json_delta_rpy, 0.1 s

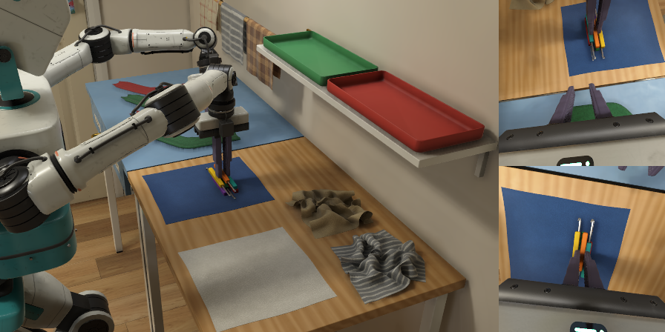R 525 42 816, 0 0 -100, 100 0 0, 10. L 583 211 846, 0 -42 -91, -100 1 0, 34. Base. Camera 96 -1138 1554, 34 80 -50, 92 -39 0

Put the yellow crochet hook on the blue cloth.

{"right": {"position": {"x": -0.6, "y": -0.3, "z": -0.6}, "grip": 0.20}}
